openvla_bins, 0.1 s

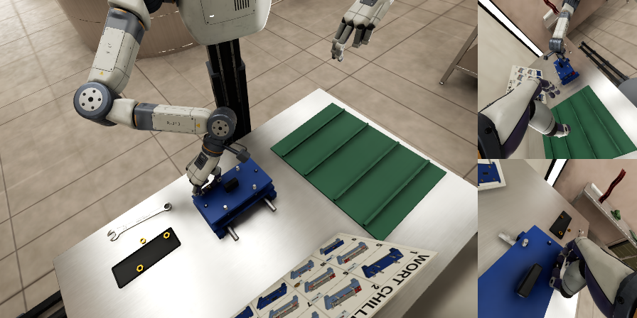R -88 89 761, 12 57 81, -76 58 -30, 4, tips 18 33 106, 18 59 108, 6 44 66, -10 41 58, -21 40 53. L 285 -289 653, 10 57 81, 77 -56 29, 70, tips 15 -5 125, 24 -89 125, 6 -89 125, -10 -40 66, -22 -40 59. Base. Camera 745, -10 -57 -82

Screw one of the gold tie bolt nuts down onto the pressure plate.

128 128 128 129 133 135 0 128 127 128 128 128 128 128 128 128 128 128 128 128 128 128 128 128 128 128 128 128 187 128 128 128 128 128 128 128 128 128 128 128 128 128 128 128 128 128 128
